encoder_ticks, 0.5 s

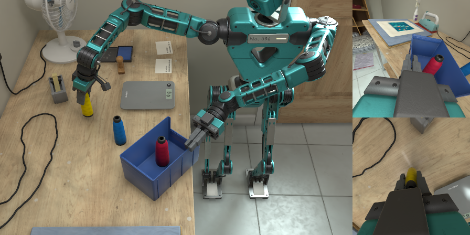R joints 28 107 -36 78 -90 86 -91, 275 -701 108, -9 -26 -96, -94 34 0, 30. L joints 101 -22 -116 66 -163 39 -72, 531 -309 131, 72 -65 -24, -66 -75 0, 7. Torso joints 157. Camera 1315 -357 1075, -69 0 -72, 1 100 0
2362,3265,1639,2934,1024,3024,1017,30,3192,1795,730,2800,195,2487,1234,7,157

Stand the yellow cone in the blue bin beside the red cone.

2354,3268,1678,2922,1021,3056,1005,21,3191,1795,730,2799,195,2487,1234,0,157
